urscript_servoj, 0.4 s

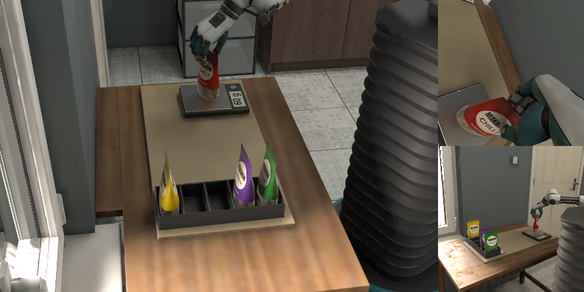R joints -11 50 109 26 -55 11, 422 -466 164, 3 -26 -97, 100 9 0, 19, tips 15 29 124, 21 63 125, 4 64 125, -12 64 121, -28 66 109. Torso joints 339. Base. Camera 1298 775 991, -48 -64 -60, -81 58 2
servoj([-0.1919, 0.8685, 1.9031, 0.4576, -0.9617, 0.1988])
rq_move(203)
set_thumb([0.015, 0.029, 0.124])
set_index([0.021, 0.063, 0.125])
set_middle([0.004, 0.064, 0.125])
set_ring([-0.012, 0.064, 0.121])
set_little([-0.028, 0.066, 0.109])
set_torso([0.339])
set_base([0.000, 0.000, 0.0000])

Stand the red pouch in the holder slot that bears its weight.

servoj([-0.1952, 0.8669, 1.9054, 0.4472, -0.9659, 0.2130])
rq_move(235)
set_thumb([0.015, 0.036, 0.124])
set_index([0.021, 0.056, 0.125])
set_middle([0.004, 0.058, 0.125])
set_ring([-0.013, 0.057, 0.121])
set_little([-0.028, 0.057, 0.109])
